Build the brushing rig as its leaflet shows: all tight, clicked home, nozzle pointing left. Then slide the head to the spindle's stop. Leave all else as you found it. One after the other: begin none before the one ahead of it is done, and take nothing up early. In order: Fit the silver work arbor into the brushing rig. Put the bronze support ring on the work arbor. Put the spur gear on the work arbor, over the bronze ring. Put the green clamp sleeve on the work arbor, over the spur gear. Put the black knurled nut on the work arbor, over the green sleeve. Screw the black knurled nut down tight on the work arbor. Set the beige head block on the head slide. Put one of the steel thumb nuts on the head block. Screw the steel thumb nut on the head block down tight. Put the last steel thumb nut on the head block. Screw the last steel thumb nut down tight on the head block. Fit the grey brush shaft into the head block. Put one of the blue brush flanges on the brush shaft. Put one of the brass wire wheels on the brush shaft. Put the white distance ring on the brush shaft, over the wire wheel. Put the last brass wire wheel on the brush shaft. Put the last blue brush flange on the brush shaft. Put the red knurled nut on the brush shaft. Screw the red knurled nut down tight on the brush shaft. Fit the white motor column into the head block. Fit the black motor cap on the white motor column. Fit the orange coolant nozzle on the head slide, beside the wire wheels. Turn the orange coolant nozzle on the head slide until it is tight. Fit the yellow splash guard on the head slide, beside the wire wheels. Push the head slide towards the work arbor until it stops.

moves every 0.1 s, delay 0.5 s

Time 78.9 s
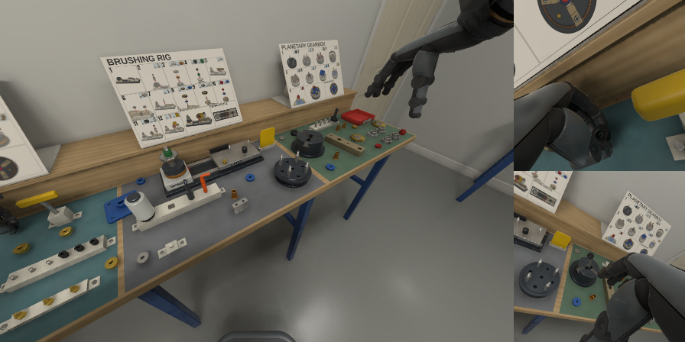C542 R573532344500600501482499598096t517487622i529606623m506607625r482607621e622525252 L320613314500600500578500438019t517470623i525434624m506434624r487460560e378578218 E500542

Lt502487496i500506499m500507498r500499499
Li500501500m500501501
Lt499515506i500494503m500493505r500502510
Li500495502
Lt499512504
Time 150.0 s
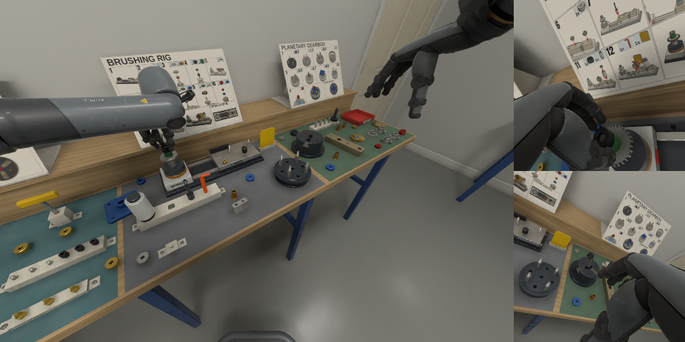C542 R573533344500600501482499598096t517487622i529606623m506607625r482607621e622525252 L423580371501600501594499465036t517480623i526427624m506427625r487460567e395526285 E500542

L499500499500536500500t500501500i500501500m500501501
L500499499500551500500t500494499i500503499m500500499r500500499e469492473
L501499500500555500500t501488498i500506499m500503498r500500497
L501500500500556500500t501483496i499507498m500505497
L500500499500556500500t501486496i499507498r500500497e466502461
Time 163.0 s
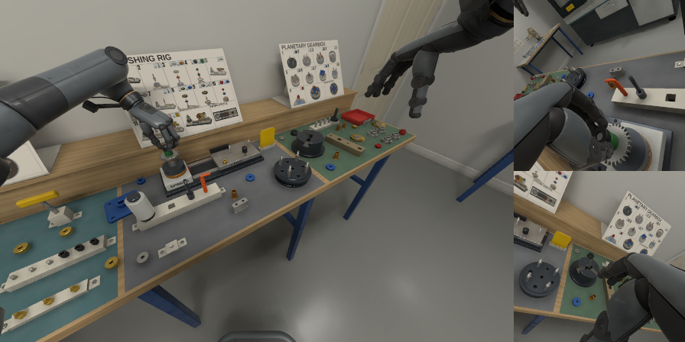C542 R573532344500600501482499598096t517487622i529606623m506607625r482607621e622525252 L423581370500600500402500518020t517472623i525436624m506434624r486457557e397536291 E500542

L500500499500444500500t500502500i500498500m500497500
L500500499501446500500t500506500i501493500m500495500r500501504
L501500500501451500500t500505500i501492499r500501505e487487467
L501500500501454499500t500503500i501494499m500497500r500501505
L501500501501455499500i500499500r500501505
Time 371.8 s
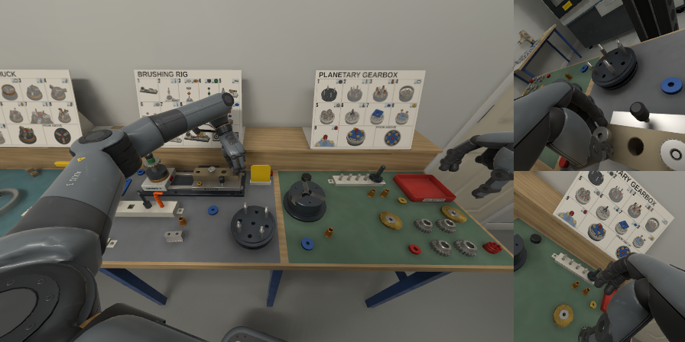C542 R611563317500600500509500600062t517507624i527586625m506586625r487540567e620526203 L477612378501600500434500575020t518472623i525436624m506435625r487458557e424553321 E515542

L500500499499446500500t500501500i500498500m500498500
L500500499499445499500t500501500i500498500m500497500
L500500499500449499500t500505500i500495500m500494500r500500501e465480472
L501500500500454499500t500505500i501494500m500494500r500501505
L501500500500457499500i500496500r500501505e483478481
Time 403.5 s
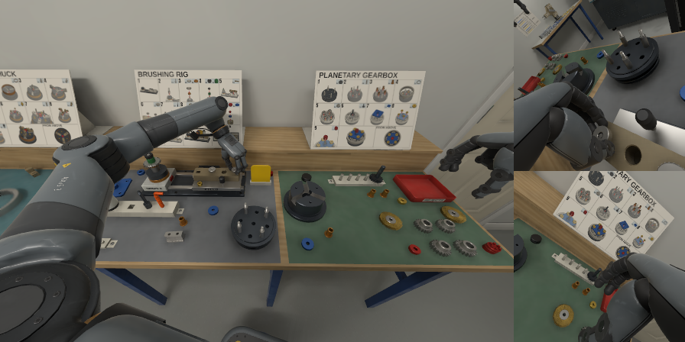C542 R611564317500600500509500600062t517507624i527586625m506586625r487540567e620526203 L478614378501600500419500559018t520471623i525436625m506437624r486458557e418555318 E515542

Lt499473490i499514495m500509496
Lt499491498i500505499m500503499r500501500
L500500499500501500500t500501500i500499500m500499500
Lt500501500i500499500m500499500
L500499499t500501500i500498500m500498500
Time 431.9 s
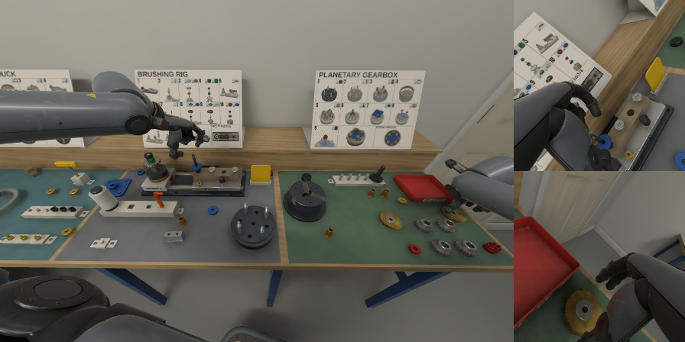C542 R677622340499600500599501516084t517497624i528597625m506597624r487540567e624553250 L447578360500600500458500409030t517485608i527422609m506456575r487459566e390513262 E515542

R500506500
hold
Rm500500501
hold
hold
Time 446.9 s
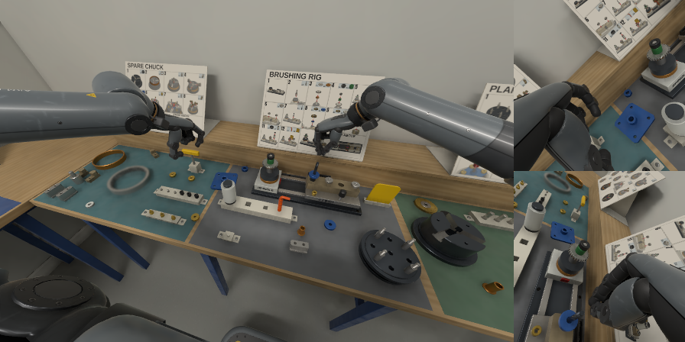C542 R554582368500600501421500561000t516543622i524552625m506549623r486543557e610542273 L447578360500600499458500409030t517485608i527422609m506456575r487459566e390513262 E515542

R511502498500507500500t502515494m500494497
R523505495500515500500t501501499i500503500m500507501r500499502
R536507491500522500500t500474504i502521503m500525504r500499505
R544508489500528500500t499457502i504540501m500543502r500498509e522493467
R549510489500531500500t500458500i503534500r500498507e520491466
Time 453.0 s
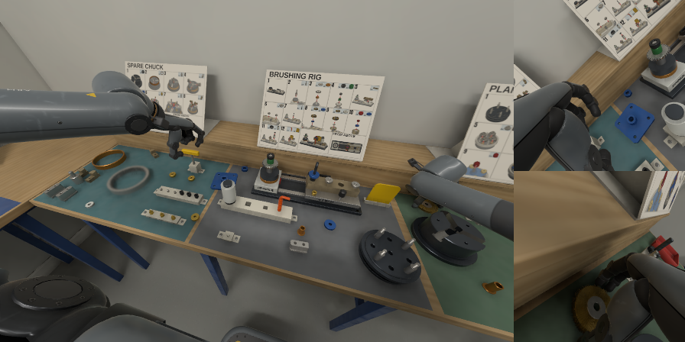C542 R661630350501600500599499510075t517500623i527590625m506592624r487540567e619559260 L447578360500600499458500409030t517485608i527422609m506456575r487459566e390514263 E515542

Rm500495500
Ri500495500m500495500
Rt500502500i500499500m500500501
Rt500510501i500497500m500498500r500500499
Rt500519501i500494500m500495499r500500497
R500501500t501523500i499491499m500491498
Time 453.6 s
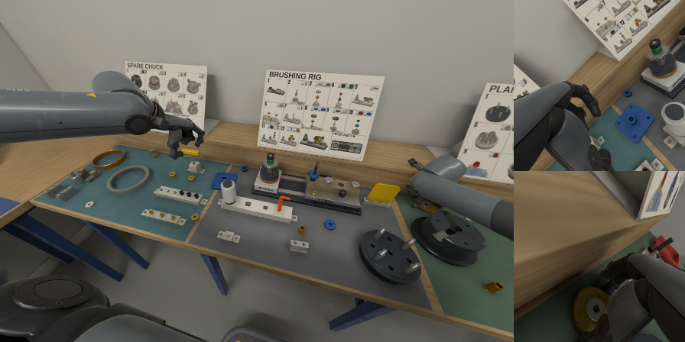C542 R661630350501600500599499510069t517499623i527585625m506585624r487540567e619559260 L447578360500600499458500409030t517485608i527422609m506456575r487459566e390513263 E515542

R500496500t501521500i499490499r500500497
R500491500i499489499m500489498r500500497
R501483500r500500497
R500478500r500500497
R500475500e502486497
R500477500r500501497
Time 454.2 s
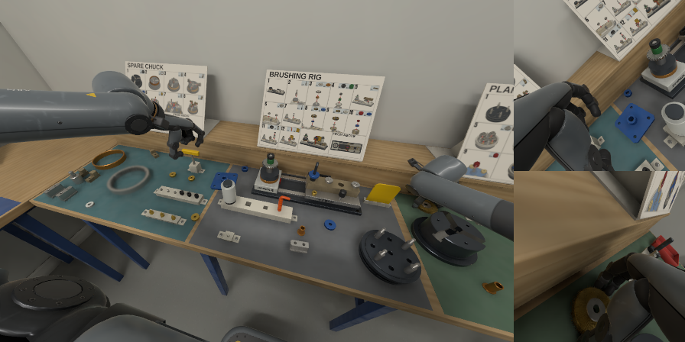C542 R661630350500600500599500510065t516502624i527584625m506584624r487540564e619559260 L447578360500600499458500409030t517485608i527422609m506456575r487459566e390514263 E515542

R500485500
hold
Rt502521500r500501499
hold
R500497500
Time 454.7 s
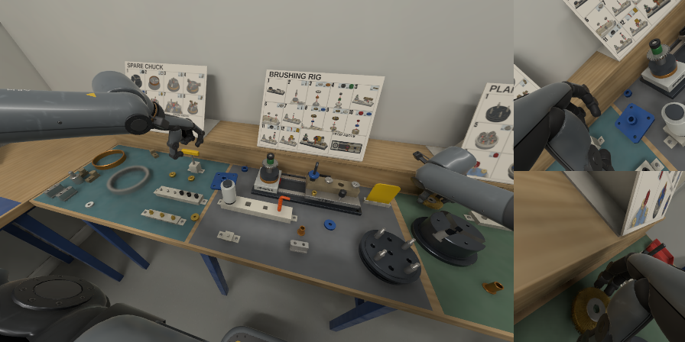C542 R661622350500600500599500510065t516502624i527583625m506583624r487541560e620555259 L447578360500600500458500409030t517485608i527422609m506456575r487459566e389514263 E515542

R499486500
R496473500500499500500
R487463502500495500500
R477461504500489500500
R467468506500480500500
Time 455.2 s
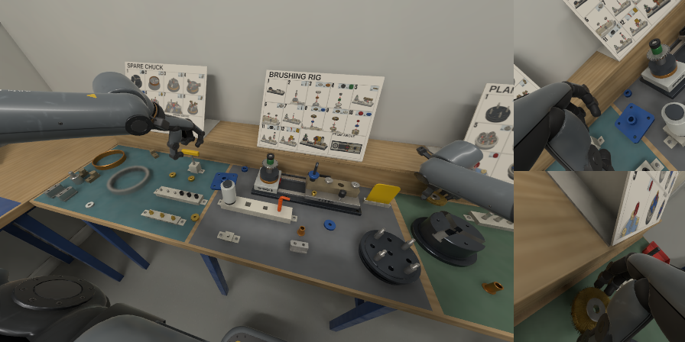C542 R661618350500600500599500510065t517502624i527583625m506583624r487542557e620554258 L447578360500600499458500409030t517485608i527422609m506456575r487459566e389514262 E515542

R459478507499472501500
R452486508499469501500e505489483
R449489509500468501500e503488488
R447490510500468501500
R446489510500468501500
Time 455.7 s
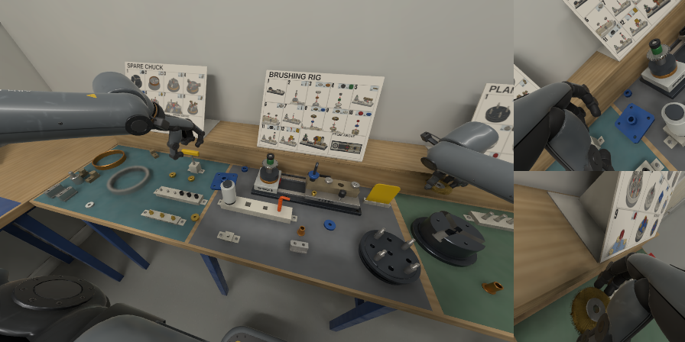C542 R654602352500600500598500522065t517502624i527583625m506583624r487542557e622548255 L447578360500600499458500409030t517485608i527422609m506456575r487459566e389514263 E515542

R446489510500468501500
R447490509500468501500
R447490509500468501500
R447489510500468501500e496496510
R447489510500468501500e494494514
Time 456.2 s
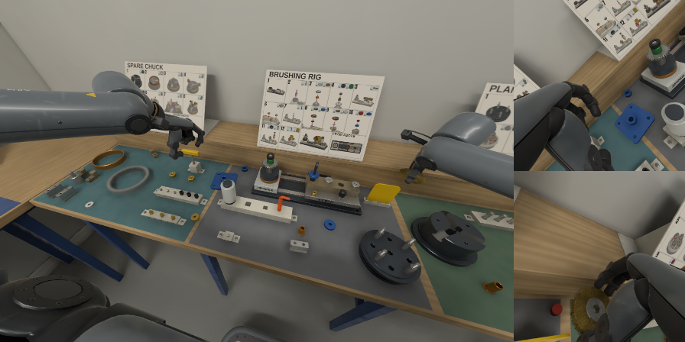C542 R630596356500600500574500568065t517502624i527583625m506583624r487542557e624542248 L447578360500600499458500409030t517485608i527422609m506456575r487459566e389514262 E515542

R447490510500468501500
R447490509500468501500
R447489510500468501500
R448489510499469501500
R449490509499469501500
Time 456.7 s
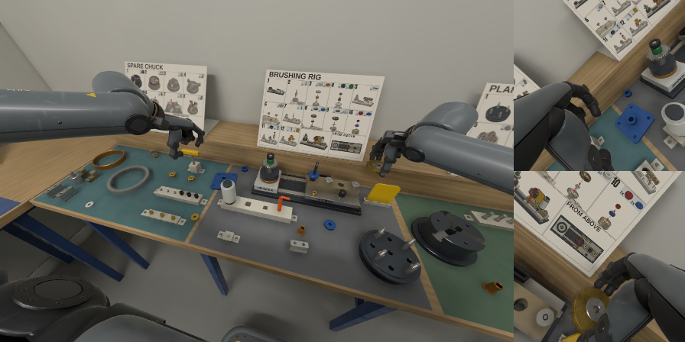C542 R599589361500600500517500599065t517502624i527583625m506583624r487542557e623541250 L447578360500600499458500409030t517485608i527422609m506456575r487459566e389514263 E515542

R454493508500468500500
R461497507501470500500
R471505505500481501500e486504518
R480511503
R490508501500499500500
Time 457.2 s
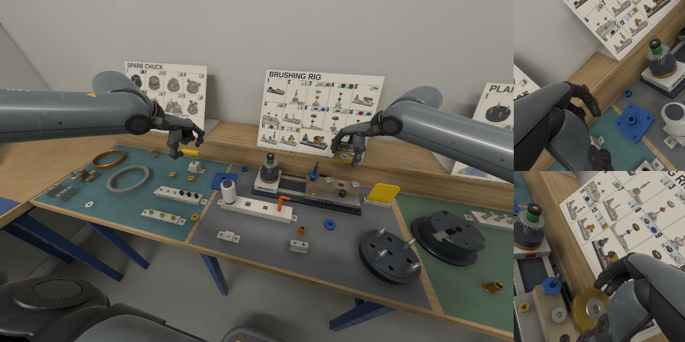C542 R570584366500600499459501591065t517502624i527583625m506583624r487542557e618541261 L447578360500600500458500409030t517485608i527422609m506456575r487459566e389513262 E515542

hold
R500500500
hold
R500501500501500500500
R500505498502500501500
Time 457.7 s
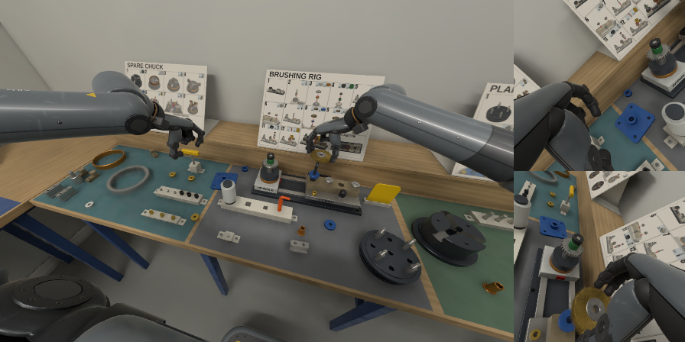C542 R553586369500600498430501571065t517502624i527583625m506583624r487542557e610543273 L447578360500600499458500409030t517485608i527422609m506456575r487459566e390513262 E515542

R499509497503500501500
R500509497
R500508499
R500507500
R499507500
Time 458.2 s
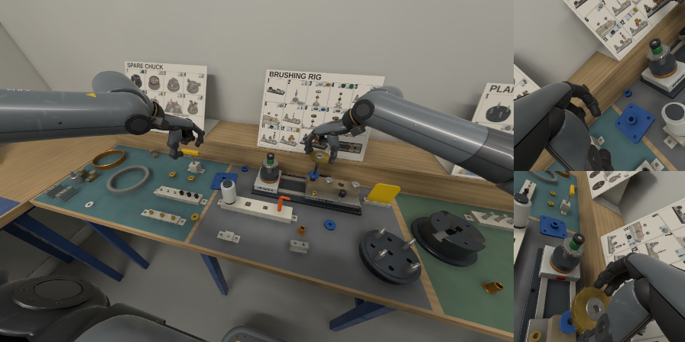C542 R553587369500600500430500571065t517502624i527583625m506583624r487542557e610544273 L447578360500600499458500409030t517485608i527422609m506456575r487459566e390513262 E515542

hold
hold
hold
R500508500
R500516500
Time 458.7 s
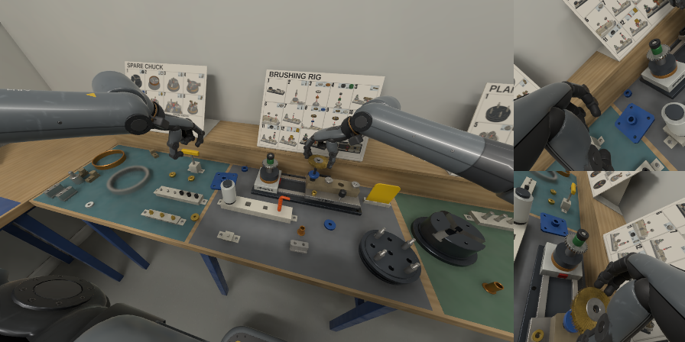C542 R553591368499600502430498571065t517502624i527583625m506583624r487542557e611546272 L447578360500600499458500409030t517485608i527422609m506456575r487459566e390514262 E515542

R500520500
R500518500
R500516500
R500513499
R500510500
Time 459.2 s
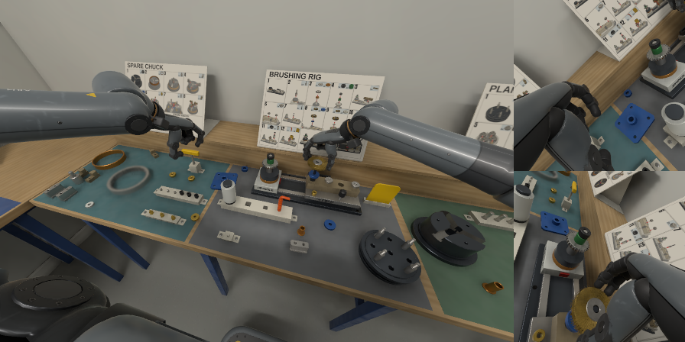C542 R553594369499600502430498571065t517502624i527583625m506583624r487542557e611547272 L447578360500600500458500409030t517485608i527422609m506456575r487459566e390513263 E515542

R500507500
R500504500
hold
hold
hold
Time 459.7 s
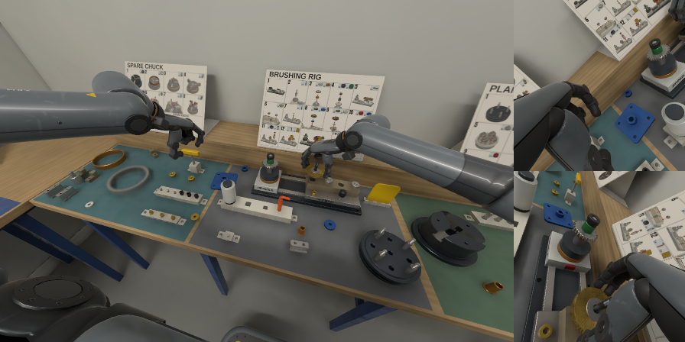C542 R553602368499600502430498571065t517502624i527583625m506583624r487542557e611551272 L447578360500600499458500409030t517485608i527422609m506456575r487459566e389513262 E515542

Rt501510501i500495500m500495500
R501501500t500501500i500500501m500500501
Rt500499500i500501500m500501500
R500499500t500499500i500501500m500501500
R500488500t500498500i500502499m500502499
R500474500t500498500i500503500m500503500e500488500
R501461499t500493500i501512500m500512500r500499503e500482500
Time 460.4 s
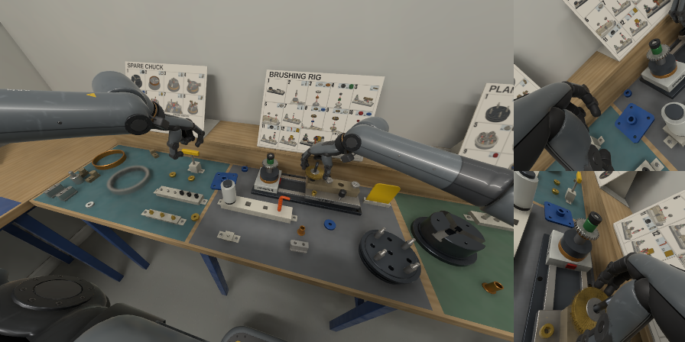C542 R553604369499600502430498571065t517502624i527583624m506583624r487542557e611552272 L447578360500600500458500409030t517485608i527422609m506456575r487459566e390514263 E515542

R503455497500501500500t500495500r500498506e501481498
R513460488500505500500t500499500r500498506e509480486
R524470479499510500500t500503500r500499506
R533483471499514500500m500501500
R537492467500516500500
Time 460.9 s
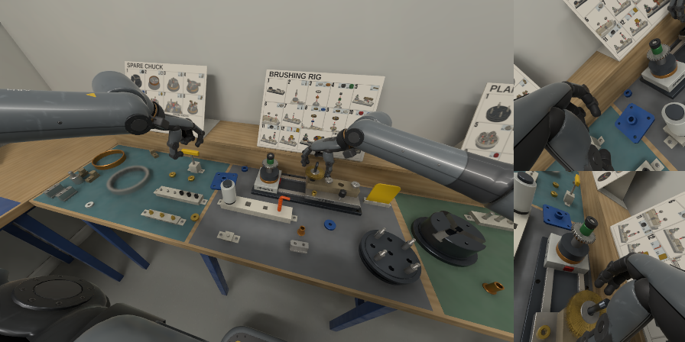C542 R553599368499600502430498571071t517498624i527586624m506586624r487542557e611550272 L447578360500600499458500409030t517485608i527422609m506456575r487459566e389513262 E515542

R539498465499516500500r500500501
R538498466499516500500
R537498467499516500500
R537497466499516500500
R538498466499516500500
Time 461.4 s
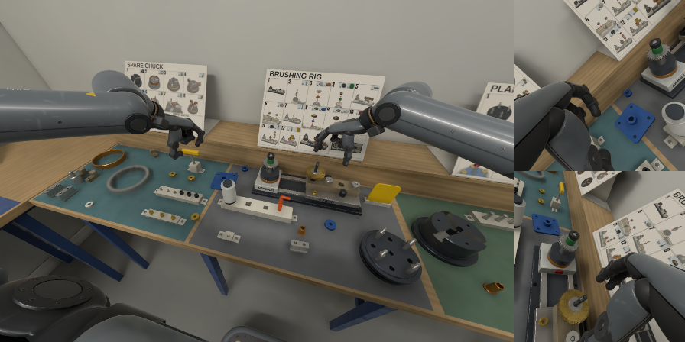C542 R560581362500600502437498578084t517496624i528597625m506597625r487540565e618540261 L447578360500600499458500409030t517485608i527422609m506456575r487459566e390513262 E515542

R538498466499516500500
R538497466499516500500
R537497466499516500500
R535498468499515500500
R533498470499514500500
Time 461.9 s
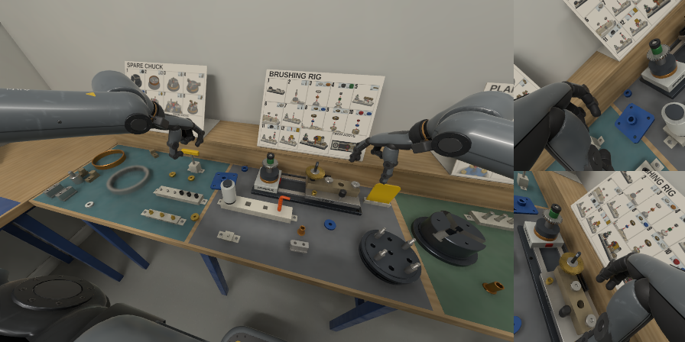C542 R583579342500600502466499594084t517496624i528597625m506597625r487540566e626535235 L447578360500600499458500409030t517485608i527422609m506456575r487459566e390514262 E515542

R527498476499511500500
R519499484499508500500
R509500492499504499500
R503500498
hold
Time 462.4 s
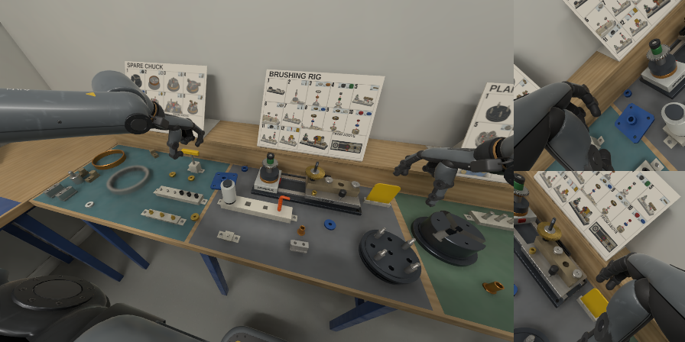C542 R603578324500600501496499600084t517496624i528597625m506597625r487540566e623528211 L447578360500600499458500409030t517485608i527422609m506456575r487459566e389514263 E515542

R500500501500500500500
hold
L500499501
L501498503500501500500
L503497507501502501500e498504508
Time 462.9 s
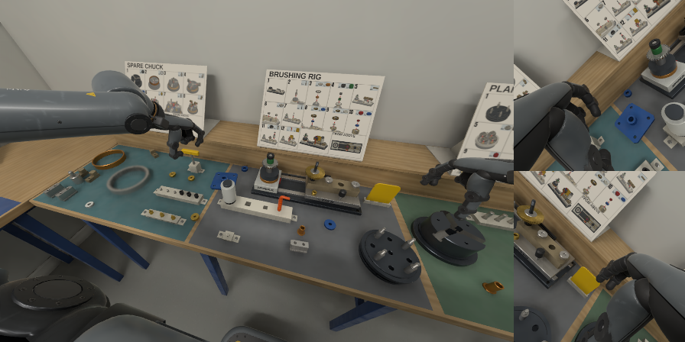C542 R611578316500600500508500600084t517496624i528597625m506597625r487540566e619525202 L447578360500600499458500409030t517485608i527422609m506456575r487459566e389513263 E515542

L503495511501502501500e497507511
L503493513502503501500e496512513
L502491516502503500500e494517514
L498488519503502499500e494521516
L492487521503500499500e492526514
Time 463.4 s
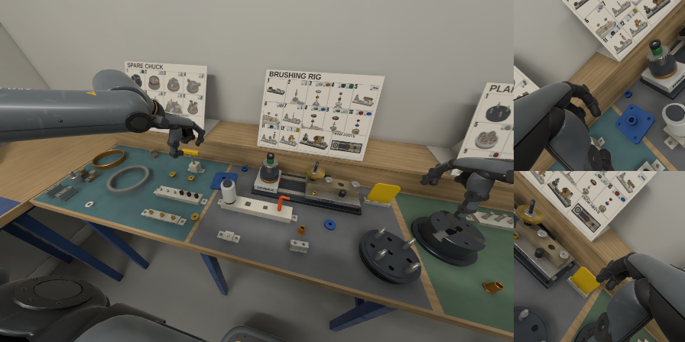C542 R611578317500600500508500600084t517496624i528597625m506597625r487540566e620525202 L447577361500600500457500410030t517485608i527422609m506456575r487459566e389514263 E515542

L483486522503498498500e491530512
L472487521502495496500e490533508
L459487520502493495500e489536503
L444491516501490494500e489538498
L430496509500487494500e489537490
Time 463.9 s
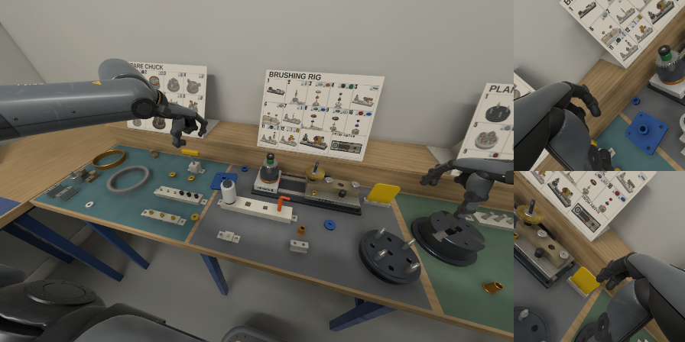C542 R611578316500600500508500600084t517496624i528597625m506597625r487540566e620525202 L447573370500600504453503412030t517485608i527422609m506456575r487459566e386522270 E515542

L418502501499484494500e490535485
L409507492497482495500e491534479
R500499499 L405511481496482495500e493531478
Re501502500 L405515470495481495500e494526474
L409518461495481495500e495521471
